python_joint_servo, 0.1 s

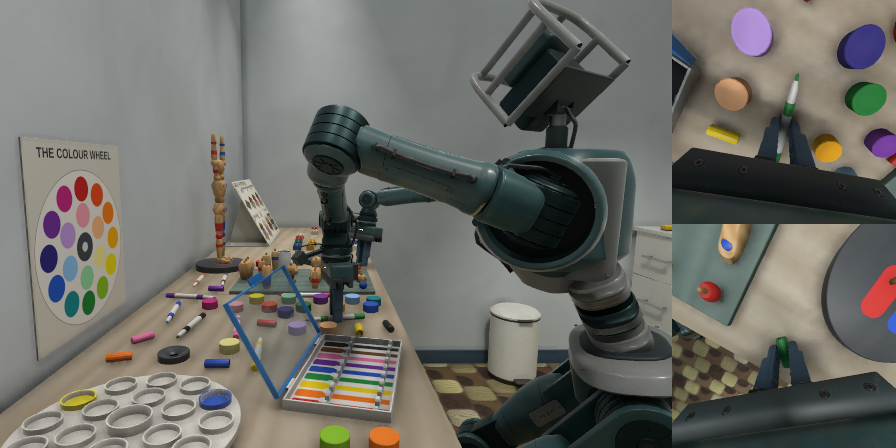R joints 91 47 -103 52 108 -77 -68, 584 -399 16, 5 17 -98, 94 -33 -1, 14. L joints 113 25 -127 104 -74 60 107, 432 110 13, -1 1 -100, 63 -78 -1, 15. Torso joints 273. Base. Camera 34 937 331, 43 -89 -13, -90 -44 1
right.servo_j([1.587, 0.813, -1.801, 0.913, 1.885, -1.343, -1.181])
right.gripper.move(0.014)
left.servo_j([1.967, 0.435, -2.224, 1.821, -1.287, 1.052, 1.864])
left.gripper.move(0.015)
torso.move(0.273)
base.move(0.000, 0.000, 0.000)

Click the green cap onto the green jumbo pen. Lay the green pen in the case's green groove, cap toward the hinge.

right.gripper.move(0.000)
left.gripper.move(0.000)
